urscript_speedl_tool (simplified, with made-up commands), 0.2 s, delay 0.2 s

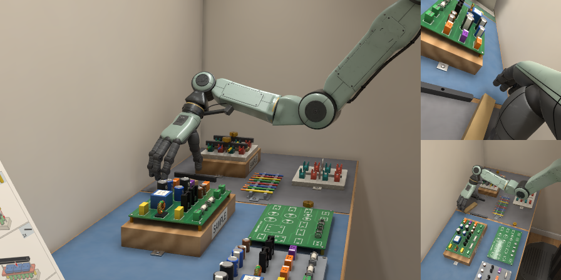R -74 415 1514, -1 100 -2, -61 -3 -79, 115, tips 20 -21 143, 27 133 145, 5 134 146, -16 134 140. Base. Camera 1320, 0 21 98, 100 -2 0

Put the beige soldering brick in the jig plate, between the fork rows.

speedl(in_tool([-0.001, -0.003, 0.065, 0.05, -0.04, 0.04]), a=5)
rq_move(0)
set_thumb([0.000, 0.000, 0.000])
set_index([0.000, 0.000, 0.000])
set_middle([0.000, 0.000, 0.000])
set_ring([0.000, 0.000, 0.000])
set_base([0.000, 0.000, 0.00])
